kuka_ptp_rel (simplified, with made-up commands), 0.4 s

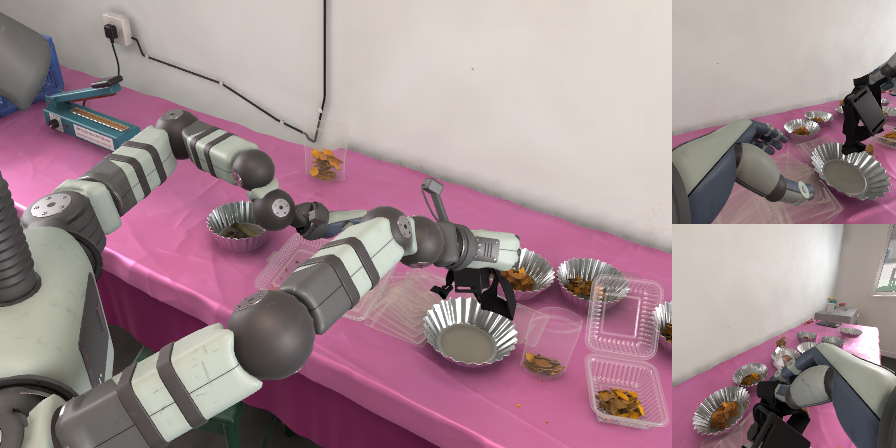R joints 114 -3 64 53 37 13 19, 733 76 230, 46 65 -61, 86 -50 11, 0, tips 12 32 105, 18 42 105, 2 40 106, -10 38 103. L joints 98 58 91 123 57 48 14, 574 188 153, 56 -52 -65, -76 -64 -15, 62, tips 13 -2 105, 18 -77 105, 4 -76 105, -11 -78 102. Torso joints 560. Camera 308 -646 843, 18 79 -59, 98 -21 1

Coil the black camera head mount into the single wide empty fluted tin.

R: PTP_REL {A1 0.07, A2 -0.10, A3 0.03, A4 0.03, A5 0.11, A6 0.06, A7 0.06}
L: PTP_REL {A1 -1.15, A2 -11.23, A3 -1.62, A4 -9.58, A5 -5.63, A6 2.92, A7 -0.51}
L: GRIP(61.4)
